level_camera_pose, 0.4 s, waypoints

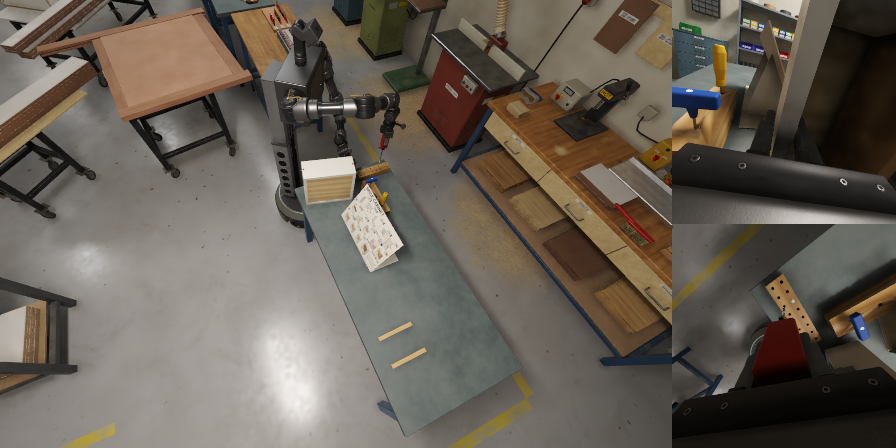R 354 1288 1298, 0 100 0, 5 0 -100, 42. L 141 1436 1135, 18 0 -98, -98 0 -18, 24. Base. Camera 1575, 3 88 48, 100 -4 0
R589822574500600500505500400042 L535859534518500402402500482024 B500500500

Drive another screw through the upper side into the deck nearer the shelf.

R588822574500600500505500400032 L535859533518501402402500482000
